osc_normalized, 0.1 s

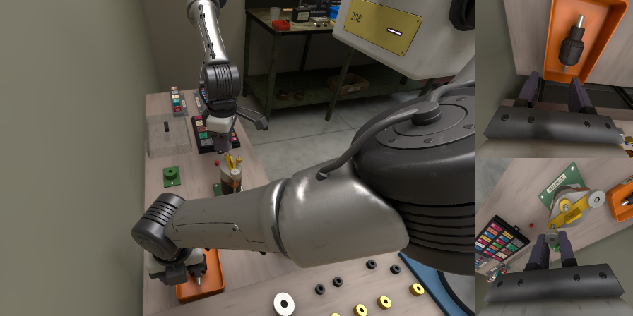R 440 1 192, -1 0 -100, 47 88 0, 21. L 589 264 102, 0 0 -100, -100 4 0, 50. Base. Camera 542 468 591, -21 -69 -69, -96 27 3

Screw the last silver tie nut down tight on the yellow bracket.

[0.001, 0.000, -0.009, 0.000, 0.000, 0.000, 1.00, 0.000, 0.000, 0.000, 0.000, 0.000, 0.000, -0.07, 0.000, 0.000, 0.000]
